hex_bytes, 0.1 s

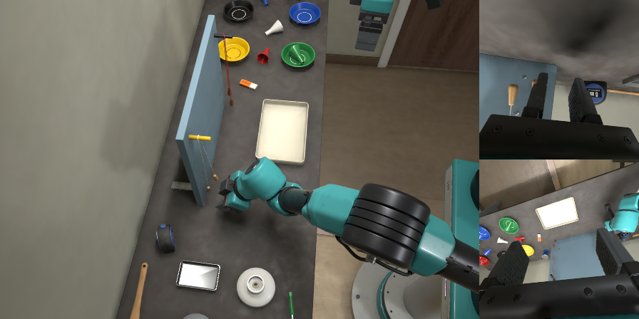R 234 590 654, 0 100 0, -26 0 -96, 94. L -93 1026 475, -57 82 8, -15 -1 -99, 32. Camera 1095, -4 86 51, 100 5 0

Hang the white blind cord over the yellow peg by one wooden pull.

80080080080080080000085082972D800800800A9B
